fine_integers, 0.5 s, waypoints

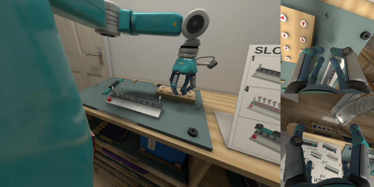R 384 -167 317, 0 0 -100, 0 100 0, 126, tips 0 -73 123, 72 0 123, 0 72 123, -72 0 123. L 453 262 100, -1 0 -100, 1 -100 0, 24, tips 0 19 123, 19 0 123, 0 -19 123, -19 0 123. Base. Head 55 28. Camera 129 75 268, 51 72 -47, 82 -57 0
38356,-16742,31735,-17,-31387,-41,12610,0,-7257,12321,7238,0,12328,0,7240,12327,-7239,0,12327,45325,26204,10039,-31414,-222,145,2417,0,1869,12277,1852,0,12273,0,-1888,12324,-1918,0,12292,0,0,0,9596,4880

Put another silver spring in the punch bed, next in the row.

38293,-16762,31691,4,-31408,-4,12610,0,-7253,12323,7235,0,12329,0,7235,12329,-7235,0,12329,52022,20187,6956,-31356,-2015,6,2374,0,1878,12276,1863,0,12270,0,-1852,12341,-1863,0,12305,3,1,4,9576,4877
